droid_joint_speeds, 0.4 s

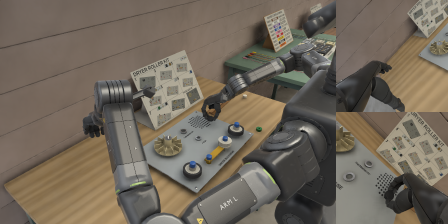R joints 86 58 -107 113 43 -52 68, 477 -234 69, 1 -1 -100, 99 13 1, 21, tips 15 28 124, 24 65 125, 7 64 125, -10 42 56, -22 42 51. L joints 58 73 -28 109 81 -86 14, 438 379 305, 0 0 -100, -97 25 0, 96, tips 15 12 123, 21 -106 124, 4 -106 125, -13 -107 122, -28 -104 102. Torso joints 359. Base. Camera -80 734 774, 55 -65 -52, -76 -65 -1

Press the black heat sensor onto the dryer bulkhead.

[-0.01, -0.65, 0.08, -0.41, 0.09, -0.10, 0.06, 0.93, 0.000, 0.000, 0.000, 0.000, 0.000, 0.000, 0.000, 0.000, 0.000, 0.000, 0.000, 0.000, 0.000, 0.000, 0.000, 0.00, 0.00, 0.00, 0.00, 0.00, 0.00, 0.00, 0.00, 0.000, 0.000, 0.000, 0.000, 0.000, 0.000, 0.000, 0.000, 0.000, 0.000, 0.000, 0.000, 0.000, 0.000, 0.000, 0.000, 0.000, 0.000, 0.000]
